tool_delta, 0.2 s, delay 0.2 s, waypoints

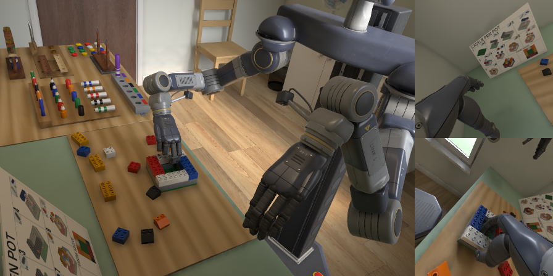R -42 664 872, 1 100 -1, 43 -1 -90, 38, tips 14 20 124, 24 73 125, 7 73 125, -10 40 62, -21 39 56. L 170 430 431, 0 100 0, 74 0 67, 96, tips 15 12 123, 21 -106 124, 4 -106 125, -13 -107 122, -28 -104 102. Base. Camera 718, 7 55 83, 99 -12 0

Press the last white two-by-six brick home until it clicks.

R500500488500500500501t500499500i500501500m500500500r500500503l500500504 L500500500 B500500500
